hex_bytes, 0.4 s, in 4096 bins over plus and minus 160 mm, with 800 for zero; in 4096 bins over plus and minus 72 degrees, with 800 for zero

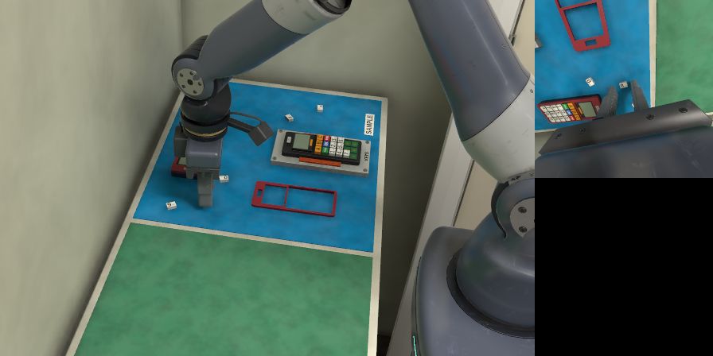R -60 742 804, 0 100 1, -2 1 -100, 27. Base. Camera 772, 3 66 75, 100 -5 0

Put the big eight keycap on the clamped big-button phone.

8057EF8717FD7FA800C16800800800
